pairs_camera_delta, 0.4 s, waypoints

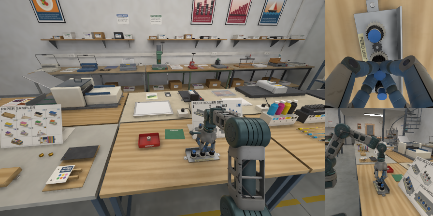R 270 267 806, 0 87 49, 70 -35 62, 11, tips 0 -13 157, 15 0 157, 0 17 157, -15 0 157. Base. Camera 702, 0 -87 -49

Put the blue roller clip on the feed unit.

position x=-1 y=+6 z=+2 grip=-11 thumb thumb_x=+0 thumb_y=+17 thumb_z=-10 index index_x=-25 index_y=+0 index_z=-16 middle middle_x=+0 middle_y=-28 middle_z=-17 ring ring_x=+24 ring_y=+0 ring_z=-15
